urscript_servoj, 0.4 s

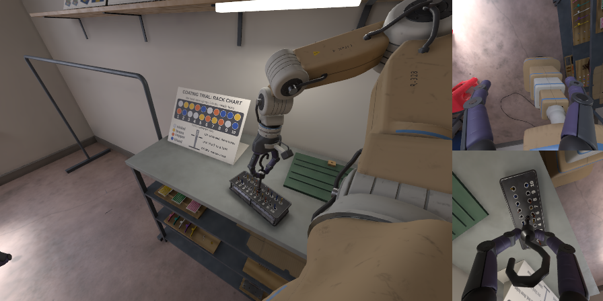R joints -13 125 16 129 -66 24 73, 280 -423 959, 0 0 -100, 33 94 0, 18, tips 0 -18 146, 0 17 146. L joints 134 16 -111 89 -83 40 -112, 400 178 1058, 0 0 -100, 0 -100 0, 126, tips 0 75 146, 0 -74 147. Torso joints 449. Base. Head -45 36. Camera 87 -64 1333, 57 -57 -59, -71 -71 0
servoj([-0.2281, 2.1887, 0.2724, 2.2437, -1.1434, 0.4234, 1.2696]) # right
rq_move(218) # right
set_thumb([0.000, -0.018, 0.146]) # right
set_index([0.000, 0.017, 0.146]) # right
servoj([2.3389, 0.2720, -1.9311, 1.5566, -1.4573, 0.7001, -1.9468]) # left
rq_move(0) # left
set_thumb([0.000, 0.075, 0.146]) # left
set_index([0.000, -0.074, 0.147]) # left
set_torso([0.449])
set_base([0.000, 0.000, 0.0000])
set_head([-0.7853, 0.6297])

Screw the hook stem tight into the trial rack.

servoj([-0.2511, 2.1537, 0.3198, 2.2396, -1.1861, 0.4084, 2.1295]) # right
rq_move(248) # right
set_thumb([0.000, -0.004, 0.140]) # right
set_index([0.000, -0.003, 0.138]) # right
servoj([2.3353, 0.2715, -1.9307, 1.5581, -1.4550, 0.6970, -1.9435]) # left
set_torso([0.450])
set_base([0.000, 0.000, -0.0001])
